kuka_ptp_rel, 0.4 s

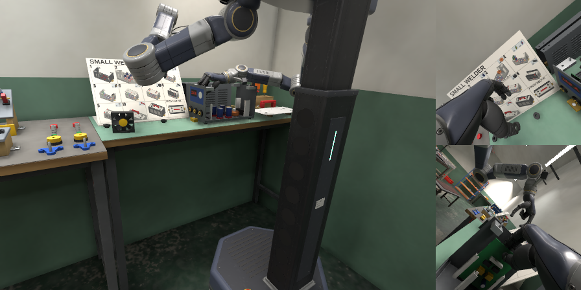R joints 32 45 -81 89 104 -39 -71, 441 119 956, 17 62 -77, -6 78 62, 0, tips 15 40 124, 24 55 126, 6 54 127, -10 43 56, -22 42 51. L joints 72 65 -65 114 56 -89 27, 465 303 1038, 0 0 -100, -100 1 0, 60, tips 15 -10 124, 24 -84 125, 6 -84 125, -10 -41 66, -21 -40 59. Torso joints 596. Base. Camera -550 689 1104, 78 -53 -34, -55 -83 5

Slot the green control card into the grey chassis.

R: GRIP(8.6)
R: SET_thumb({thumb_x -1.3, thumb_y -8.9, thumb_z 1.2})
R: SET_index({index_x 0.9, index_y 7.6, index_z 1.0})
R: SET_middle({middle_x 0.0, middle_y 7.1, middle_z 1.3})
L: GRIP(60.1)
